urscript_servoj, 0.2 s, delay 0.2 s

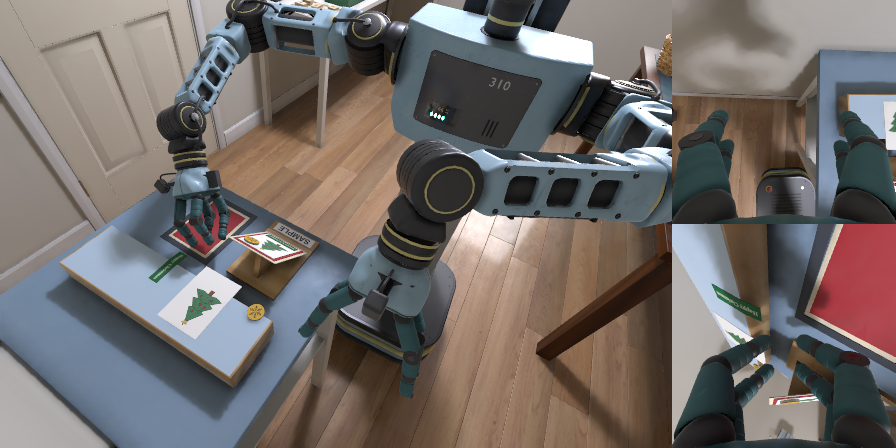R joints 58 88 -75 102 -60 41 -19, 500 -357 67, 47 50 -73, -82 -6 -57, 24, tips 19 -20 130, 19 21 131, -19 20 131, -19 -19 131. L joints 104 11 -97 73 -99 76 -28, 611 4 202, 45 -2 -89, -4 -100 0, 112, tips 19 66 131, 19 -66 131, -19 -66 131, -19 67 131. Torso joints 620. Base. Camera 784 18 605, -62 -24 -75, -45 89 9
servoj([1.0186, 1.5376, -1.3073, 1.7734, -1.0492, 0.7160, -0.3232]) # right
rq_move(200) # right
set_thumb([0.019, -0.020, 0.130]) # right
set_index([0.019, 0.021, 0.131]) # right
set_middle([-0.019, 0.020, 0.131]) # right
set_ring([-0.019, -0.019, 0.131]) # right
servoj([1.8175, 0.1999, -1.6913, 1.2793, -1.7316, 1.3316, -0.4925]) # left
rq_move(0) # left
set_thumb([0.019, 0.066, 0.131]) # left
set_index([0.019, -0.066, 0.131]) # left
set_middle([-0.019, -0.066, 0.131]) # left
set_ring([-0.019, 0.067, 0.131]) # left
set_torso([0.620])
set_base([0.000, 0.000, 0.0000])

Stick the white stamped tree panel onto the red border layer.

servoj([0.8935, 1.4614, -1.2986, 1.6552, -0.4539, 0.6154, -1.0166]) # right
rq_move(201) # right
set_thumb([0.019, -0.019, 0.131]) # right
set_index([0.019, 0.020, 0.131]) # right
set_middle([-0.019, 0.019, 0.131]) # right
set_ring([-0.019, -0.020, 0.131]) # right
set_thumb([0.019, 0.067, 0.131]) # left
set_base([0.000, 0.000, -0.0005])
